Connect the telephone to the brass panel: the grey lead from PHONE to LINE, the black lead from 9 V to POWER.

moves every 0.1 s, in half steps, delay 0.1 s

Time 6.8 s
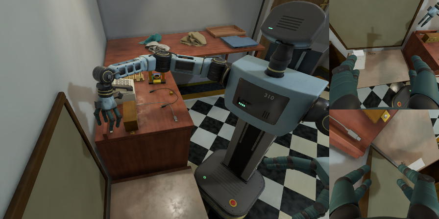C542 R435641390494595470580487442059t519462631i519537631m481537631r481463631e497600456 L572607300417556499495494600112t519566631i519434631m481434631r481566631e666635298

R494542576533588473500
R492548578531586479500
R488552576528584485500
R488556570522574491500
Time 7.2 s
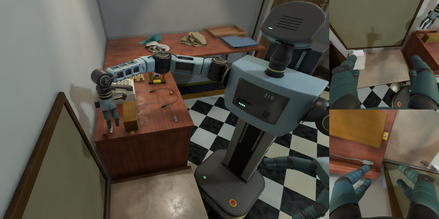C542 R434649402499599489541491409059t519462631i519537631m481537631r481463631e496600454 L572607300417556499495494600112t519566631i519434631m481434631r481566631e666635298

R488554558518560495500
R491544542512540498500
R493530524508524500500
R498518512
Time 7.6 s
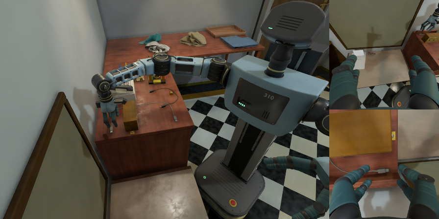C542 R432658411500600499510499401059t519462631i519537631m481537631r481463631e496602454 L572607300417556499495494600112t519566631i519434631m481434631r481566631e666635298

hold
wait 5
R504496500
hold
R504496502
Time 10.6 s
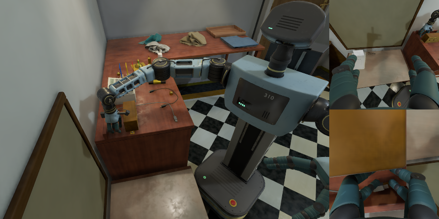C542 R432675411500600500506500400026t519478631i519520630m481520630r481480630e496609453 L572607300417556499495494600112t519566631i519434631m481434631r481566631e666635298

Ri500502500r500497500
Rm500502500r500499500
hold
Rm500503500
hold
R502496502
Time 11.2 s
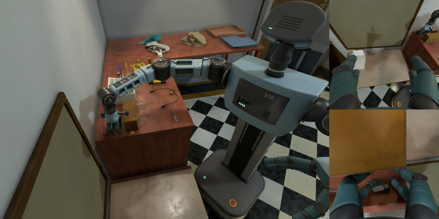C542 R432675412500600500506500400032t519476631i519524631m481525631r481476631e496609453 L572607300417556499495494600112t519566631i519434631m481434631r481566631e666635298

R502488502
R502480502t500505500i500495500m500495500r500505500
R502474502500498500500
R500474504500496500500i500495500m500495500r500505500
R498478508500492500500t500505500i500495500m500495500r500505500
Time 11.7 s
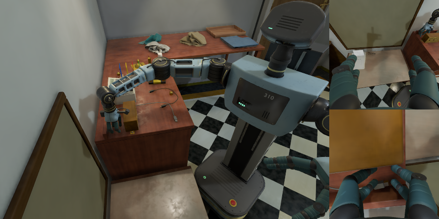C542 R432673412500600500506500400025t519479631i519521631m481522631r481479631e496608454 L572607300417556499495494600112t519566631i519434631m481434631r481566631e666635298

R494486514500488500500i500495500m500495500r500505500
R489492518500484500500t500504500i500495500m500495500r500505500
R489494520500484500500t500505500i500495500m500495500r500505500
R489496518500484500500i500495500m500495500r500505500
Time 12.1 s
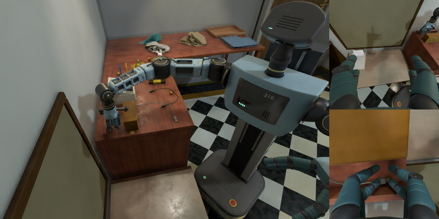C542 R431670413500600500512500401015t519484631i519516631m481517631r481484631e496607454 L572607300417556499495494600112t519566631i519434631m481434631r481566631e666635298

R492498514500488500500t500505500i500496500m500495500r500504500
R496502510t500503499i500495498m500495498r500505498
R498504506500496502500t500511495i500483492m500483492r500517492
R502508502t500504498i500493497m500493497r500507497
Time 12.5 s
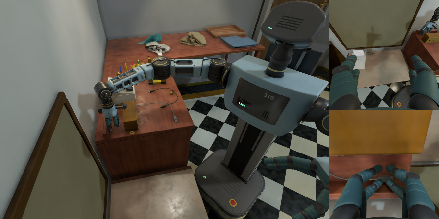C542 R429670416501600500519499402005t519489631i519511631m481511631r481489631e496608453 L572607300417556499495494600112t519566631i519434631m481434631r481566631e666635298

R502510502t500509497i500486494m500486494r500513494
R502512500t500502500i500496499m500495499r500504499
R504508498t500499501i500501501m500500501r500499501
R506504494500502500500t500496501i500506502m500505502r500495502
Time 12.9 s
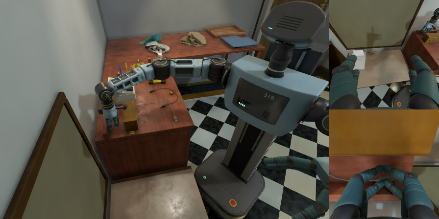C542 R429672416500600500520500402000t519493629i519505629m481506629r481494629e496608453 L572607300417556499495494600112t519566631i519434631m481434631r481566631e666635298

R510500490500504500500t500497501i500505502
R512502484500508500500t500499501m500503502
R517502480500514500500i500501501
R517502476500522498500m500502501r500499501e498492492
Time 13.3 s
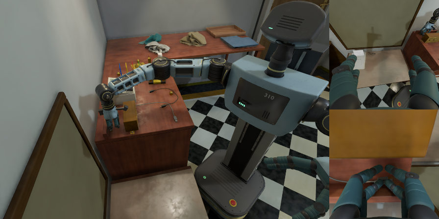C542 R430672415499600500518500402004t519490631i519510631m481509630r481491630e496608453 L572607300417556499495494600112t519566631i519434631m481434631r481566631e666635298

R519502475500530498500r500499502
R517502470500536498500
R515502470500540500500
R511502470498544500500
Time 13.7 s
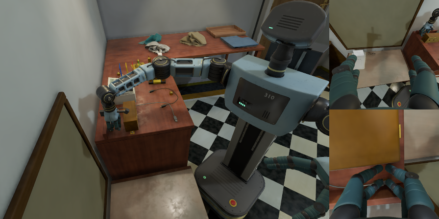C542 R433672411500600500504500400003t519490631i519510631m481511631r481490631e496607453 L572607300417556499495494600112t519566631i519434631m481434631r481566631e666635298

R509498472498544500500m500499500r500501499
R507496476498540500500
R505496482500532500500
R504494488500522500500
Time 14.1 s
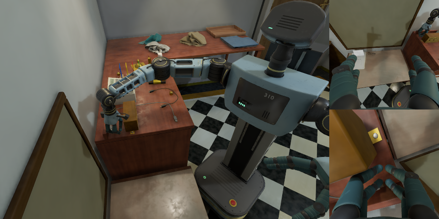C542 R434672406500600500480500402003t519490631i519510631m481510631r481490631e496607451 L572607300417556499495494600112t519566631i519434631m481434631r481566631e666635298

R502490494
R502484498500502500500
R502480500500490500500t500488500i500512500m500512500r500488500
R502478504500474500500t500483500i500517500m500517500r500483500
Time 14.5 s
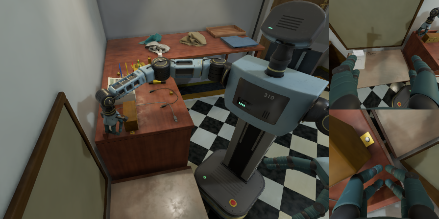C542 R434671404500600500471500404003t519490631i519510631m481510631r481490631e496607449 L572607300417556499495494600112t519566631i519434631m481434631r481566631e666635298

R502480506500458500500
R500486508500446500500
R500492508500438500500
R498496510500434500500
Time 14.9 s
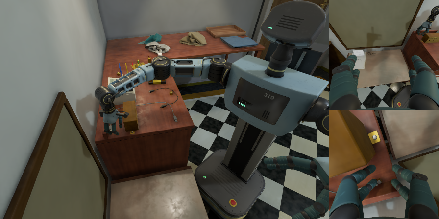C542 R434668405500600500489500401035t519474631i519525631m481525631r481475631e496606450 L572607300417556499495494600112t519566631i519434631m481434631r481566631e666635298

R498500510500436500500
R498502508500446500500
R500504506500458500500
R502502504500472500500
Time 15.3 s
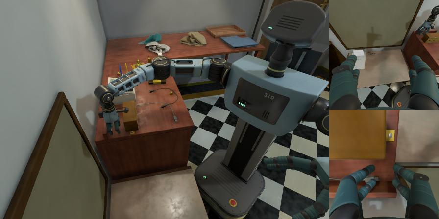C542 R433668406500600500524500403037t519473631i519527631m481527631r481473631e496606450 L572607300417556499495494600112t519566631i519434631m481434631r481566631e666635298

R502502502500484500500
R502500502500492500500
hold
hold
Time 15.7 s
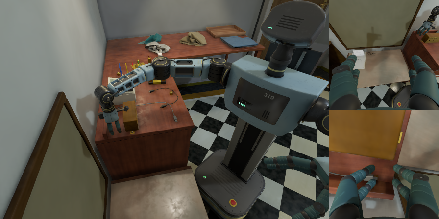C542 R433669406500600500537500407037t519473631i519527631m481527631r481473631e496606450 L572607300417556499495494600112t519566631i519434631m481434631r481566631e666635298

hold
R502500504500504500500t500505500i500494500m500495500r500505500
R500500510500506500500
R497500518500510500500t500505500m500495500r500505500
R495500526500512502500t500505500i500494500m500495500r500505500
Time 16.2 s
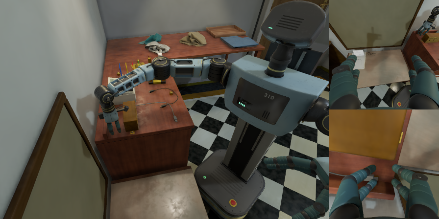C542 R433669407500600500536500407030t519477631i519523631m481524631r481476631e496606451 L572607300417556499495494600112t519566631i519434631m481434631r481566631e666635298

R493500532500516502500t500505500i500494500m500495500r500505500
R491500534500518500500t500505500i500494500m500495500r500505500
R489502532500518500500t500505500i500494500m500495500r500505500
R487504530500514500500t500505500i500494500m500495500r500505500
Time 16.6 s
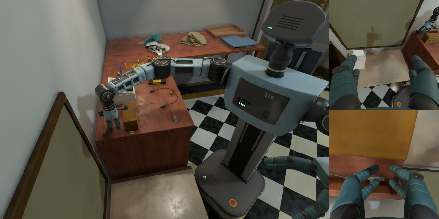C542 R432669411500600500528500404018t519483631i519517631m481518631r481482631e496607453 L572607300417556499495494600112t519566631i519434631m481434631r481566631e666635298

R489504524500510500500t500505500i500495500m500495500r500505500
R491504518500508500500t500504500m500495500r500505500
R496506510t500503499i500495498m500496499r500504499
R500508506t500510495i500484492m500484493r500515493
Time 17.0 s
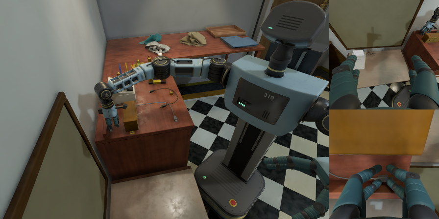C542 R429670415500600500521499402007t519488631i519511631m481513631r481487631e496607453 L572607300417556499495494600112t519566631i519434631m481434631r481566631e666635298

R502512502t500503499i500494498m500495498r500505498
R502514500t500507497i500489495m500489495r500511495
R502512500t500501500i500499500m500499500r500501500
Rt500501500i500500501m500500501r500500501
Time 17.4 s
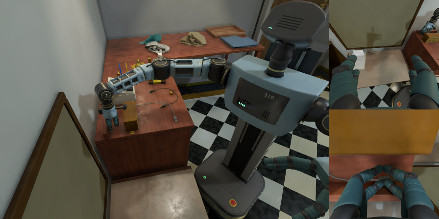C542 R429672416500600500520500402000t519492630i519505629m481506629r481493629e496608453 L572607300417556499495494600112t519566631i519434631m481434631r481566631e666635298

R504504498500502500500t500497501i500505502m500504502r500496502
R506504494500504500500t500498501m500504502r500497502
R510506488500506500500m500504502r500497502
R512506484500508500500m500504502r500497502
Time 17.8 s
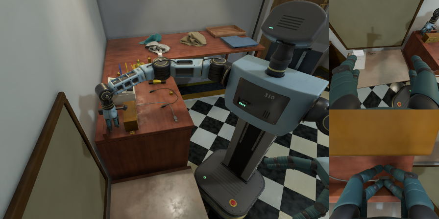C542 R429672416500600499519500402001t519491630i519508630m481507629r481492629e496608453 L572607300417556499495494600112t519566631i519434631m481434631r481566631e666635298

R512506486m500505502r500497502
Rm500505502r500497502
Rm500502501
Rr500497502
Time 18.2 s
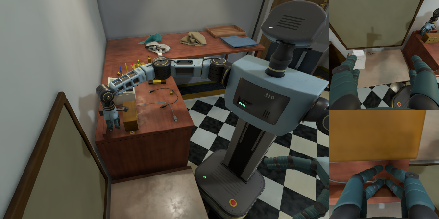C542 R431672413499600500516500401003t519490631i519509631m481511631r481491630e496608453 L572607300417556499495494600112t519566631i519434631m481434631r481566631e666635298

Rm500499500r500497503
hold
Rr500496503
Rr500495503
hold
Rr500494503
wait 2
Rr500493502
hold
Rr500493503
Rr500493503
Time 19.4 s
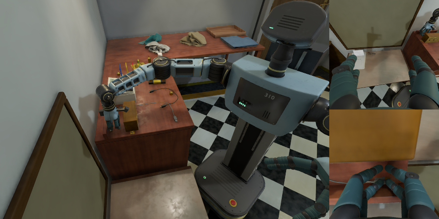C542 R431672413499600499516500401003t519490631i519509631m481510631r481491631e496608453 L572607300417556499495494600112t519566631i519434631m481434631r481566631e666635298

Rr500492503
Rr500492503
hold
R500504504t500490500i500510500m500509499r500481502
R500496504t500485500i500516500m500515499r500473501
R500490506498500498500m500513500r500471501
R502488510492500498500r500475500
R502486514486498498500r500493499
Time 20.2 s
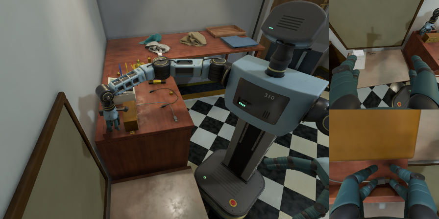C542 R431672413499600499516500401028t519477631i519521631m481521631r481472632e496608453 L572607300417556499495494600112t519566631i519434631m481434631r481566631e666635298

R503490518482496495500r500507499
R503494518478494495500m500501500r500512500
R501498518476494495500r500510500
R502500516476494495500r500506500
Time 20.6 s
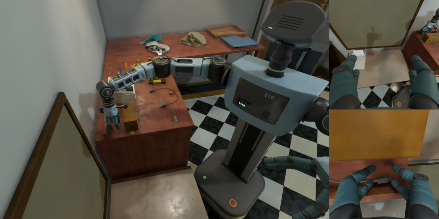C542 R431670415502600491518491402034t519475631i519525631m481524631r481469631e497608457 L572607300417556499495494600112t519566631i519434631m481434631r481566631e666635298

R502504512480496497500
R504506508486498498500
R504512504
R504512500
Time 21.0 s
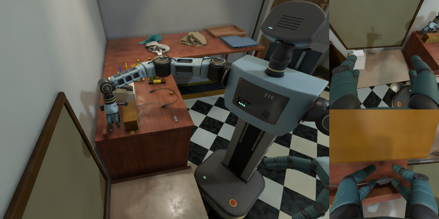C542 R431671417504598479520479404034t519475631i519525631m481525631r481474631e497609461 L572607300417556499495494600112t519566631i519434631m481434631r481566631e666635298

R504508494498500500500
R504504490
R504500484
R505500482
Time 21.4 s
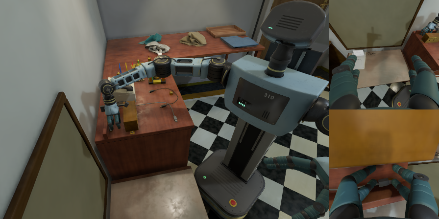C542 R431672416504597478520477405034t519475631i519525631m481525631r481474631e498610461 L572607300417556499495494600112t519566631i519434631m481434631r481566631e666635298

R507498480
R509498478
R509498478
R511498478
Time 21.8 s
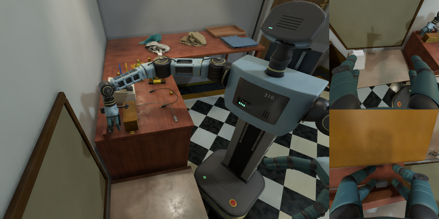C542 R432672413505597478520477405034t519475631i519525631m481525631r481474631e497610460 L572607300417556499495494600112t519566631i519434631m481434631r481566631e666635298

R511498480
R511498482
R506498490
R502494502
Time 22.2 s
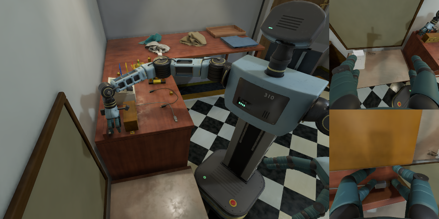C542 R433672410505597478520477405034t519475631i519525631m481525631r481474631e497610459 L572607300417556499495494600112t519566631i519434631m481434631r481566631e666635298

R497488520498500500500
R491482536
R485482546496500500500
R479488549494500500500
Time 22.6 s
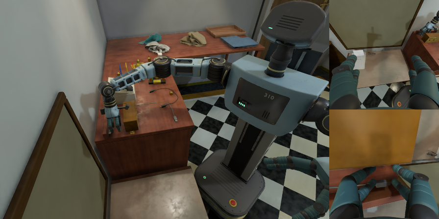C542 R432671412505597477520477405034t519475631i519525631m481525631r481474631e497609460 L572607300417556499495494600112t519566631i519434631m481434631r481566631e666635298

R477496543
R479502533
R487502520498500500500
hold
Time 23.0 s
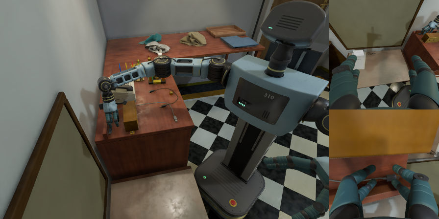C542 R429670419505597474520474405034t519475631i519525631m481525631r481474631e497610460 L572607300417556499495494600112t519566631i519434631m481434631r481566631e666635298

hold
hold
hold
R499500520504500500500
R495500540508500500500
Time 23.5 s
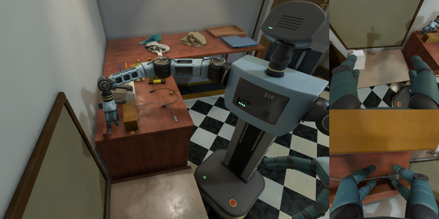C542 R428670420505596474520473406034t519475631i519525631m481525631r481474631e497610459 L572607300417556499495494600112t519566631i519434631m481434631r481566631e666635298

R490502560514500502500
R488504570516500504500
R488504572516500504500
R490506568514500502500
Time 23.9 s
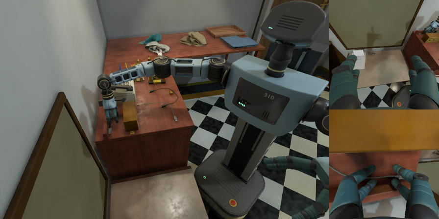C542 R426671427504598480520479404034t519475631i519525631m481525631r481474631e497610460 L572607300417556499495494600112t519566631i519434631m481434631r481566631e666635298

R492508554512500502500
R495512536510500502500
R497514520
R502512508
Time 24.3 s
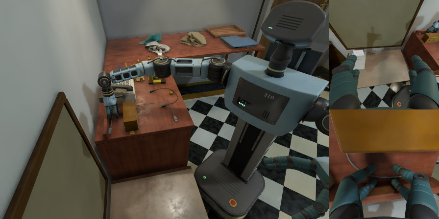C542 R424672437503599486520486403034t519475631i519525631m481525631r481474631e497610460 L572607300417556499495494600112t519566631i519434631m481434631r481566631e666635298

R504508498500500500500
R506502490496500500500
R509498478492500498500
R513498470490500498500
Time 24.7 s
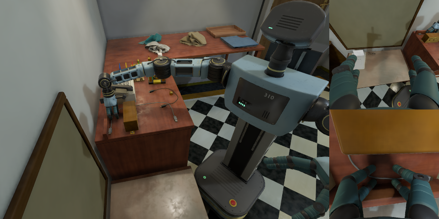C542 R424674437502599487520487403034t519475631i519525631m481525631r481474631e497611460 L572607300417556499495494600112t519566631i519434631m481434631r481566631e666635298

R515496464488500498500
R517496460486500498500
R519496457484500498500r500501500
R521496457484500498500
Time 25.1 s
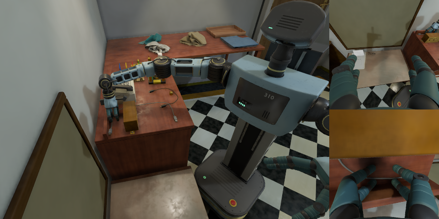C542 R426674432504598481520481404034t519475631i519525631m481525631r481474631e498611461 L572607300417556499495494600112t519566631i519434631m481434631r481566631e666635298

R521496455486500498500
R523496457490500498500
R523498457
R525498457e500492506
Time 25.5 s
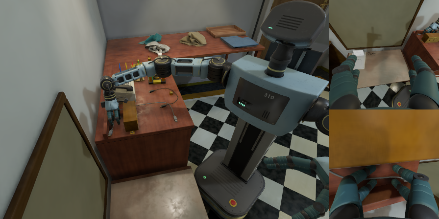C542 R429673425505596474520474406034t519475631i519525631m481525631r481475631e498611464 L572607300417556499495494600112t519566631i519434631m481434631r481566631e666635298

R525498459
R525498463
R523498465
R521498467
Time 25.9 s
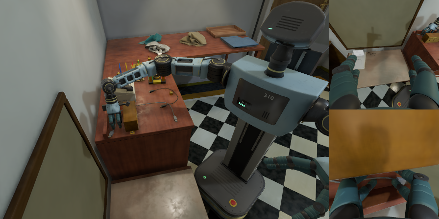C542 R433673418505596473520473406034t519475631i519525631m481525631r481475631e499610465 L572607300417556499495494600112t519566631i519434631m481434631r481566631e666635298

R519498467
R517498468
R513498478
R508498488
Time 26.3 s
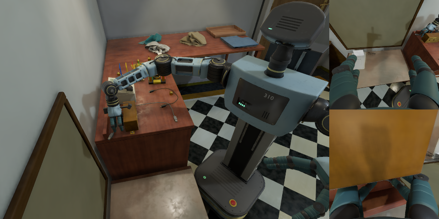C542 R436673412505596473520473406034t519475631i519525631m481525631r481475631e499610465 L572607300417556499495494600112t519566631i519434631m481434631r481566631e666635298

hold
hold
hold
R498494494500504500500t500497500i500502500m500503500r500497500
R492492486500508500500
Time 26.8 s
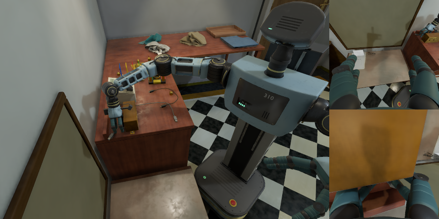C542 R436673411505596473520472406034t519475631i519525631m481525631r481475631e499610465 L572607300417556499495494600112t519566631i519434631m481434631r481566631e666635298

R487490474502514500500
R483492463504520500500
R481494457506524500500
R481498455508526502500
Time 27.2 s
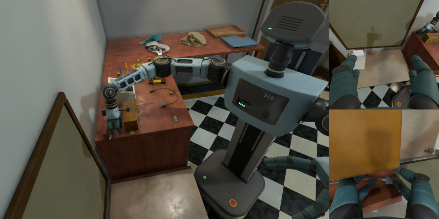C542 R434672407504596474512474404039t519472631i519527631m481528631r481472631e498609461 L572607300417556499495494600112t519566631i519434631m481434631r481566631e666635298

R483500457512526502500
R487502462516522502500
R493504472522514501500
R497508480526508501500
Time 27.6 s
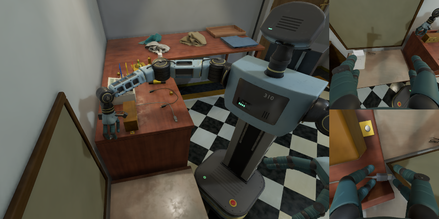C542 R431672400500598480499480402039t519472631i519527631m481528631r481472631e496609452 L572607300417556499495494600112t519566631i519434631m481434631r481566631e666635298

R498508490530502499500
R500510496530500499500
R504506502522500501500
R508504508
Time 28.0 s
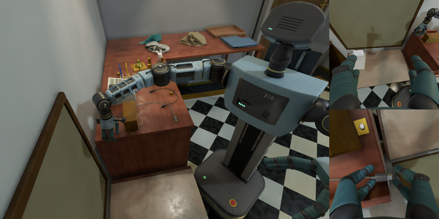C542 R430674398500600496497496400039t519472631i519527631m481528631r481472631e496609441 L572607300417556499495494600112t519566631i519434631m481434631r481566631e666635298

R512500514504506500500
R513498518502510500500
R514498516500514500500
R514498514500516500500
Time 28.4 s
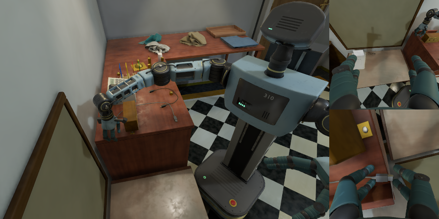C542 R432674400500600500494500400039t519472631i519527631m481528631r481472631e496609441 L572607300417556499495494600112t519566631i519434631m481434631r481566631e666635298

R514500512500516500500
R514500512500516500500
R510498510
R506494506
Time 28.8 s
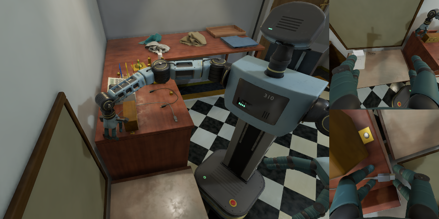C542 R433675402500600500485500401039t519472631i519527631m481528631r481472631e496608446 L572607300417556499495494600112t519566631i519434631m481434631r481566631e666635298

R504484502500496500500
R504472502500486500500t500505500i500496500m500495500r500505500
R506466504500468500500
R510464508500454500500t500502500m500495499r500504499
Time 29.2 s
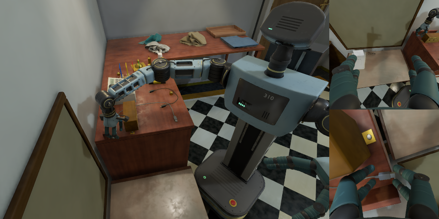C542 R434672403500600500488500401035t519474631i519526631m481526631r481474631e496607448 L572607300417556499495494600112t519566631i519434631m481434631r481566631e666635298

R512468512500440500500t500511497i500482495m500482494r500518494
R512472514500432500500t500505499i500493498m500492498r500508498
R510478516500428500500t500499501i500502501m500503501r500498501
R510484516500428500500
